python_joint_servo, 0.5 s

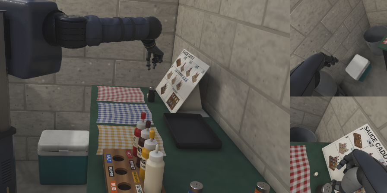R joints 93 24 -106 65 -111 53 -125, 730 -155 186, -1 0 -100, 100 -5 0, 17, tips 15 24 125, 15 70 125, 6 43 74, -10 40 66, -21 39 60. L joints 57 88 -42 133 67 -85 63, 430 375 302, 0 0 -100, -94 -34 0, 96, tips 15 12 123, 21 -106 124, 4 -106 125, -13 -107 122, -28 -104 102. Torso joints 791. Base. Camera -731 -1035 605, 80 50 -33, 55 -83 9
right.servo_j([1.624, 0.424, -1.844, 1.137, -1.945, 0.932, -2.180])
right.gripper.move(0.017)
right.move_thumb(0.015, 0.024, 0.125)
right.move_index(0.015, 0.070, 0.125)
right.move_middle(0.006, 0.043, 0.074)
right.move_ring(-0.010, 0.040, 0.066)
right.move_little(-0.021, 0.039, 0.060)
left.servo_j([0.998, 1.541, -0.736, 2.315, 1.161, -1.478, 1.097])
left.gripper.move(0.096)
left.move_thumb(0.015, 0.012, 0.123)
left.move_index(0.021, -0.106, 0.124)
left.move_middle(0.004, -0.106, 0.125)
left.move_ring(-0.013, -0.107, 0.122)
left.move_little(-0.028, -0.104, 0.102)
torso.move(0.791)
base.move(0.000, 0.000, 0.000)

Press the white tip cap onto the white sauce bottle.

right.servo_j([1.451, 0.258, -1.856, 0.837, -1.967, 0.777, -2.242])
right.move_ring(-0.010, 0.040, 0.065)
right.move_little(-0.021, 0.039, 0.059)
left.servo_j([0.998, 1.541, -0.736, 2.315, 1.162, -1.477, 1.097])
